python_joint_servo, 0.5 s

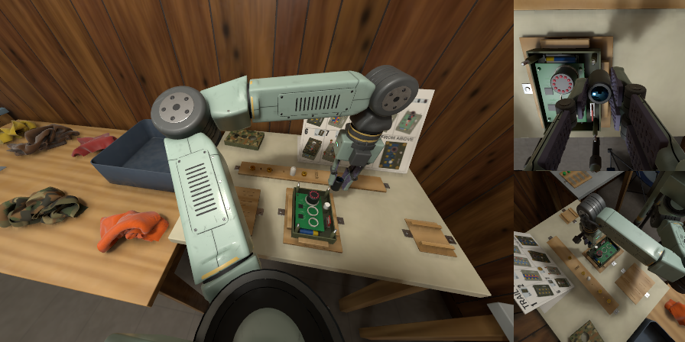R joints -39 113 73 116 63 94 -80, 589 -171 125, 1 0 -100, -3 -100 0, 24. Torso joints 618. Base. Camera 236 12 489, 69 10 -71, 15 -99 0
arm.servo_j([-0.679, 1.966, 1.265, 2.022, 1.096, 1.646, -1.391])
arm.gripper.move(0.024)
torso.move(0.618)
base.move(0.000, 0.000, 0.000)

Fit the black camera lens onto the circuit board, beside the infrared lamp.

arm.servo_j([-0.886, 1.903, 1.223, 2.290, 1.096, 1.601, -1.436])
arm.gripper.move(0.015)
